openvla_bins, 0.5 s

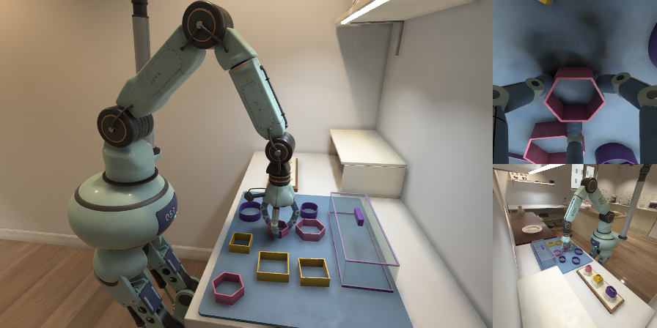R 95 188 835, 2 92 39, 28 -37 88, 51, tips 0 -34 146, 29 17 146, -29 16 146. Base. Camera 525, -2 -92 -38

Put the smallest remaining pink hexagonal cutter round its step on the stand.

131 77 131 128 126 127 64 128 123 130 134 131 132 122 132 132 128 128 128
